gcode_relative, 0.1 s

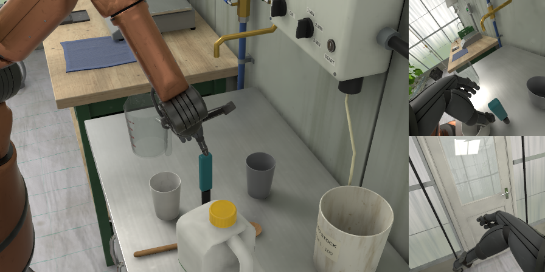R 549 -65 1136, 55 73 -41, 82 -57 7, 81, tips 13 -10 103, 18 89 104, 3 90 105, -11 90 102. L 136 578 1075, -3 34 -94, 99 11 1, 55, tips 13 -5 105, 18 -73 106, 3 -73 105, -10 -74 102. Camera 977 304 1748, -76 26 -60, 33 94 -1

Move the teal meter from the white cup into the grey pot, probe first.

T2 G91 G1 X-0.2 Y1.0 Z-3.8 A0.0 B0.0 C0.0 S46.8
T2 M100 (thumb) 0.4 -6.8 0.0
T2 M100 (index) 0.0 5.5 0.0
T2 M100 (middle) 0.0 6.0 0.0
T2 M100 (ring) 0.0 6.0 0.0
